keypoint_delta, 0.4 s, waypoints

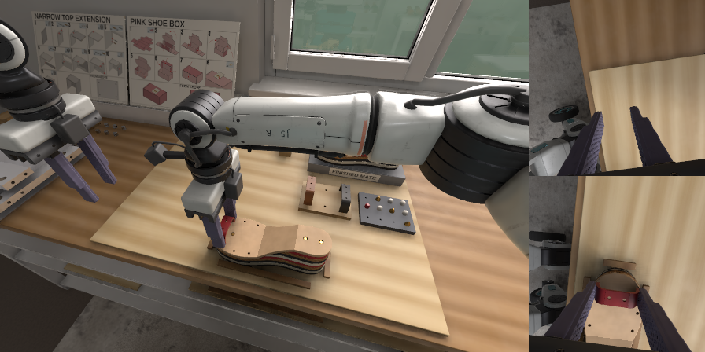R -84 409 261, 0 100 0, 24 0 97, 60. L -333 329 304, 0 100 0, 24 0 97, 40. Base. Camera 480, 0 70 71, 100 0 0

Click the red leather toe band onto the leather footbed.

R500518500502499509498499491 L499501500
